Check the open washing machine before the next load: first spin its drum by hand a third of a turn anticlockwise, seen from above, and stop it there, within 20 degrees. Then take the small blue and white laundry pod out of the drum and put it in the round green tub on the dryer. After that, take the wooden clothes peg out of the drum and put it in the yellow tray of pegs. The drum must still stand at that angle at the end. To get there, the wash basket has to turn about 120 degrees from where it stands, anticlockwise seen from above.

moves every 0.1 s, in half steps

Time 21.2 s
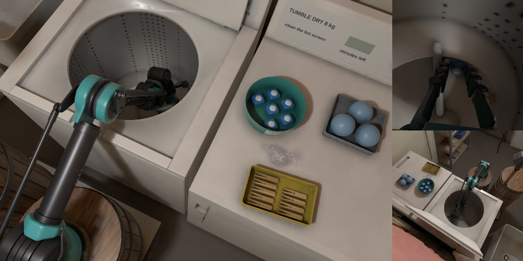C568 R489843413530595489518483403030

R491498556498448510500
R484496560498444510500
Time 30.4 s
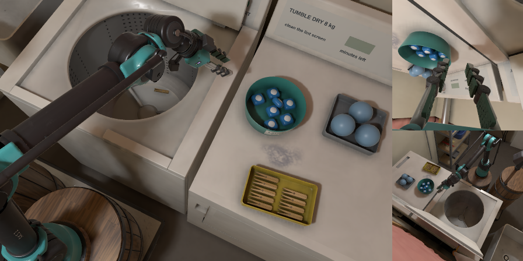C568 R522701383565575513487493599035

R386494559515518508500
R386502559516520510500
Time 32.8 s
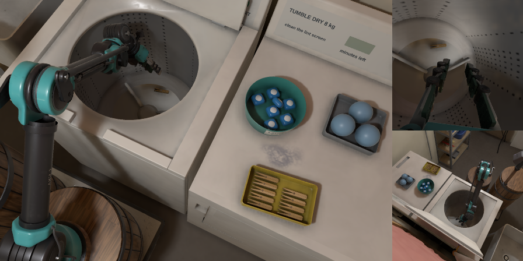C568 R462794433541591501580464453035

R500574513518552509500
R500574513518552509500
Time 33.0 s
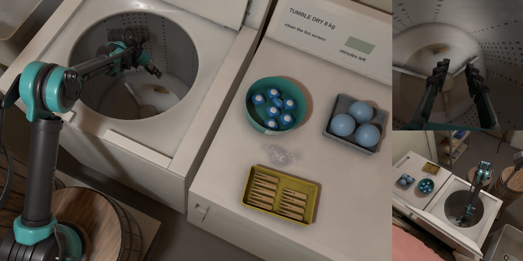C568 R463802435538592500571470436035

R500572513517552507500
R500570513517554507500
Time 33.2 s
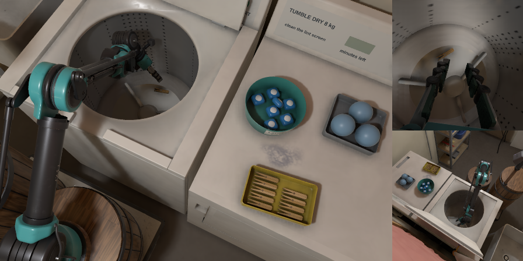C568 R463811436536593498557477421035

R500570513517554507500
R500568513516554505500
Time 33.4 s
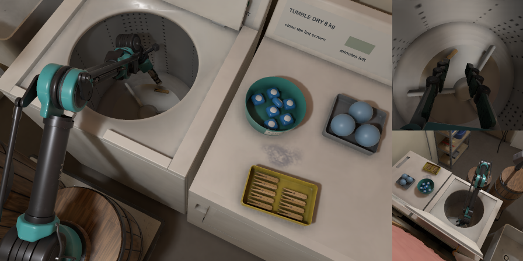C568 R463819438533594497540483410035

R499562512513550504500
R500554509512544505500
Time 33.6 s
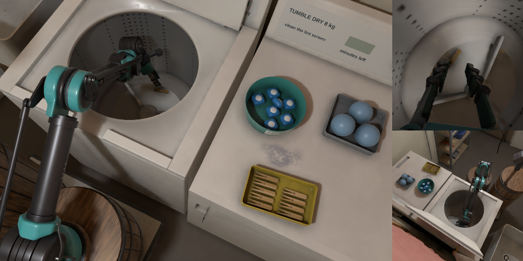C568 R463826439531595496523488403035

R499540507509534504500
R500526504506524504500
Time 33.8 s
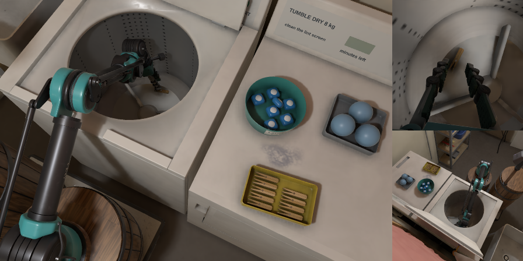C568 R463831440529596495510492401035

R499510503503512501500
R500500500
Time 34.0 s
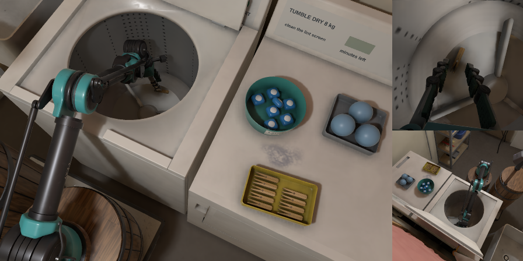C568 R463833441528596495504493400035

hold
hold
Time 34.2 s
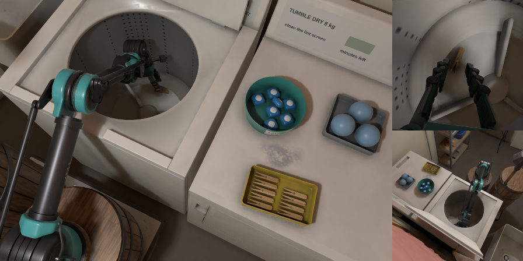C568 R463833441528596495504493400035

R503512496500498500500
R507526496501496502500
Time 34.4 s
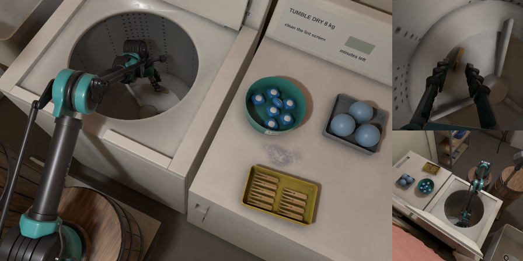C568 R463834440528596495505493400035

R512540496
R512546494
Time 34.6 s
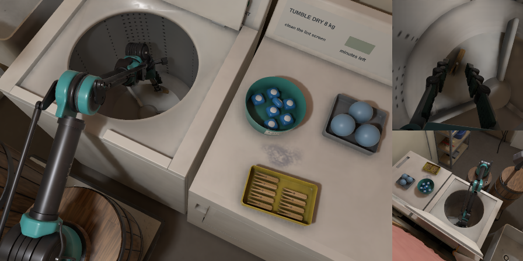C568 R465838440527596495506494400035

R511542495
R508530498
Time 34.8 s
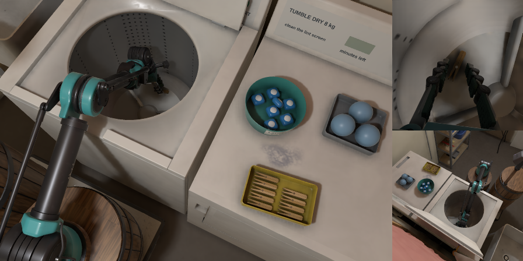C568 R466843440527596495506494400035

R504514500
R502502499
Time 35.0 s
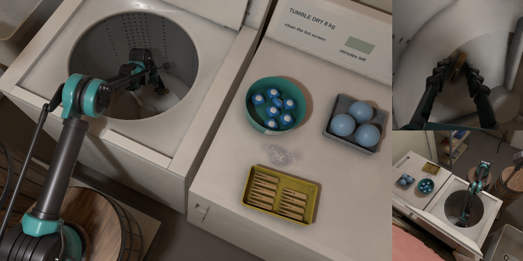C568 R467845440527596495506494400035

hold
R499496498502500499474
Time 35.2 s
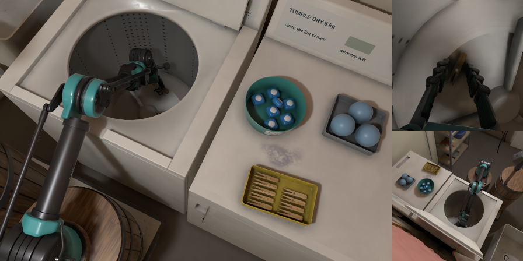C568 R467845440527596496506494400035

hold
hold
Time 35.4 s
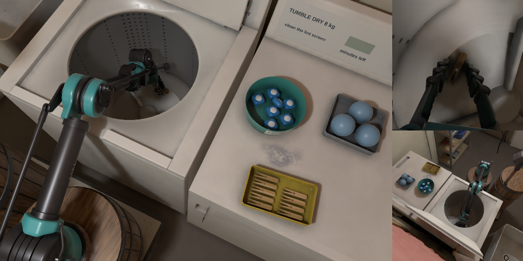C568 R467845440528596496506494400034

hold
hold
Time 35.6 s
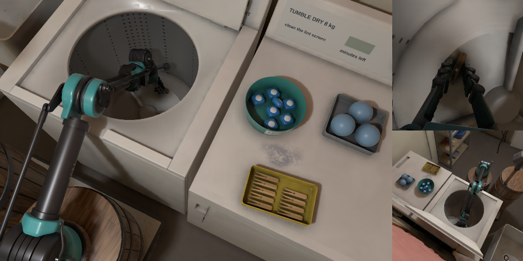C568 R467845440528596496506494400015

hold
hold
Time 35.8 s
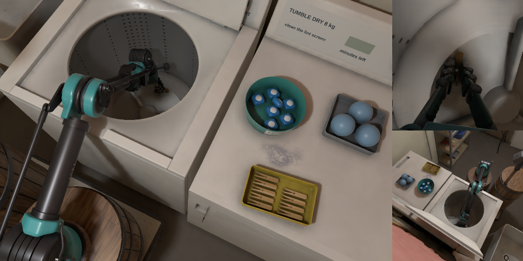C568 R467845440528596496506494400012

hold
R497488499
R493472499
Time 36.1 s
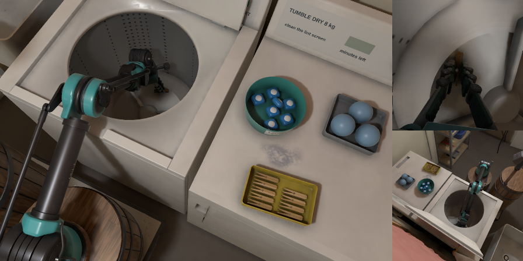C568 R466845440528596496506494400012

R485448501
R477424503
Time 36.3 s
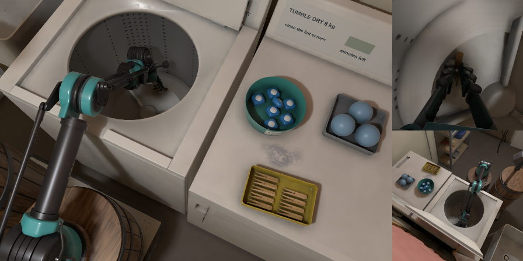C568 R465840440528596496506494400012

R472408503
R471404504
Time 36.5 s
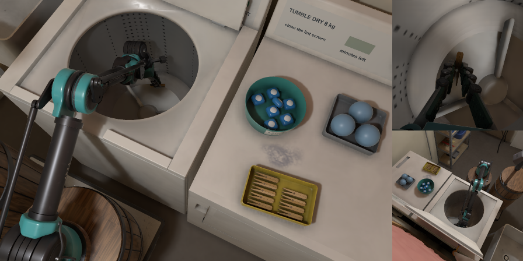C568 R462830440528596496506494400012

R477416503
R483438502
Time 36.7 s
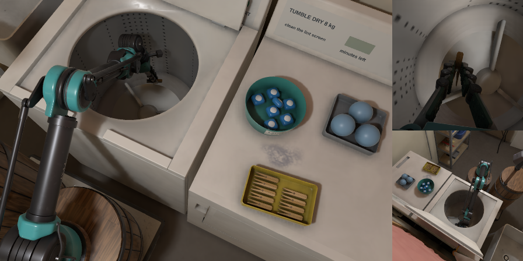C568 R460821440528596496506494400012

R489462501
R494482501
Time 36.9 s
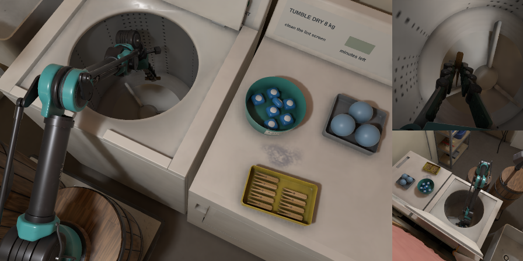C568 R458817441528596496506494400012

hold
hold
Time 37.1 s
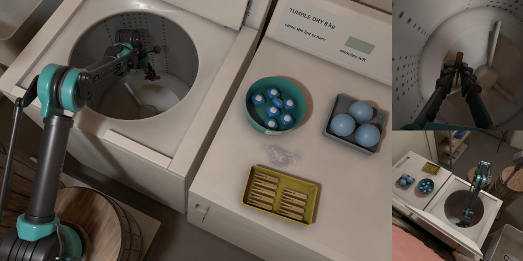C568 R458817441528596496506494400012

R499480494500498500500
R499458489500496500500
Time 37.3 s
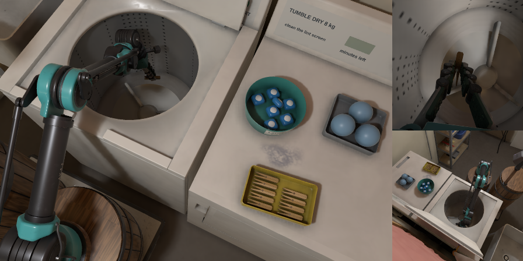C568 R458815441528596496507494400012

R501428484501494497500
R501406479503494496500
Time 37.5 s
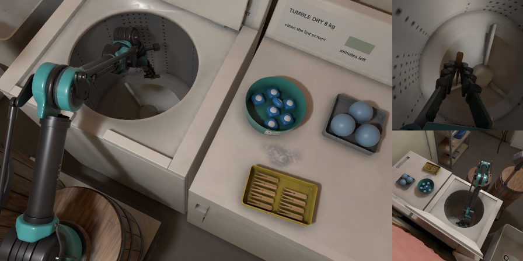C568 R458809439528596497509494401012

R500388473503492496500
R501378470503492496500
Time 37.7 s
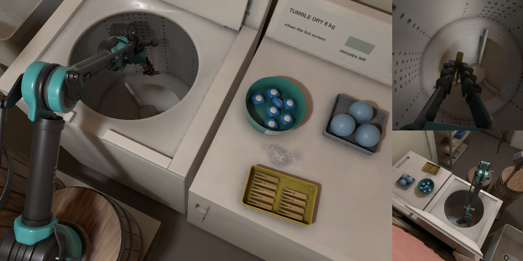C568 R458797436529596499511495401012

R501374470503492496500
R501374470503492496500
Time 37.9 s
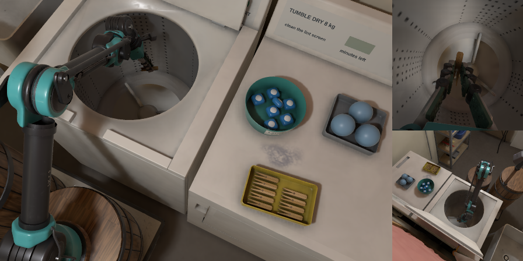C568 R458784433530595501514496401012

R501376470503492496500
R501376470503492496500
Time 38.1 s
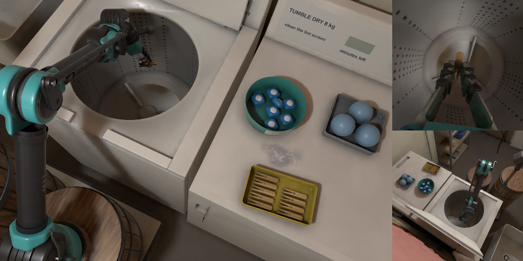C568 R458771430531595502517497402012

R502374470503492496500
R504374469503492496500
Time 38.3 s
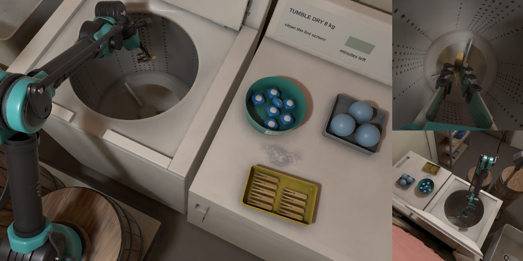C568 R459757427532595504520497402012

R508378462503492496500
R511380456503494496500
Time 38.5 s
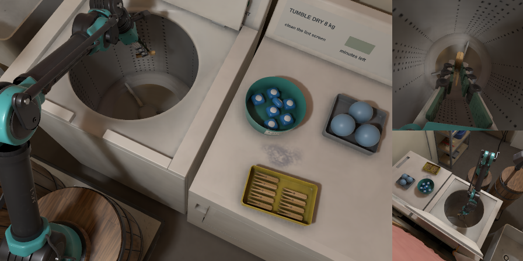C568 R459744423533594506523498403012

R519384450503494496500
R526388442503494496500
